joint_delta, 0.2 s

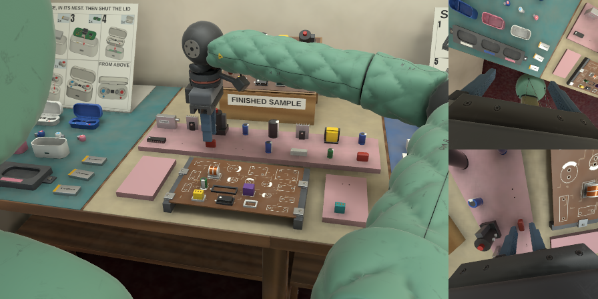R joints 90 32 -86 97 -90 94 -18, 800 -55 874, 0 0 -100, -99 11 0, 25. L joints 92 54 -63 111 102 -116 60, 680 294 1086, 0 0 -100, 0 -100 0, 110. Torso joints 501. Camera -57 -213 1350, 85 12 -52, 12 -99 -4

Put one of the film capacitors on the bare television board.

R499499498496496496492500 L500500500501500500500500
